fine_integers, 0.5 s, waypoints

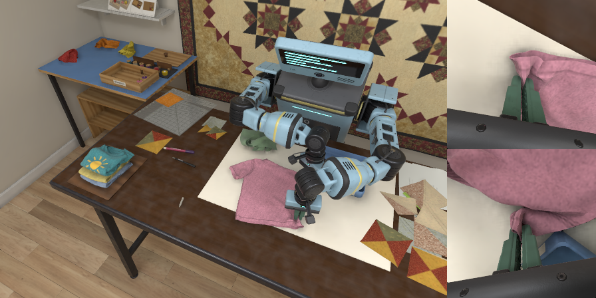R 465 100 39, 10 10 -99, -64 -76 -14, 5. L 614 100 23, -10 -3 -99, 25 -97 0, 4. Base. Camera 1265 152 900, -65 -35 -68, -46 89 -1
46463,9978,3903,-28263,10309,-955,458,61436,9980,2278,30977,4007,-1643,430,0,0,0

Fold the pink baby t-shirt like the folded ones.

45132,10035,6841,-28605,6998,-3546,659,61699,9983,3407,31099,4023,-755,638,-1,-2,0
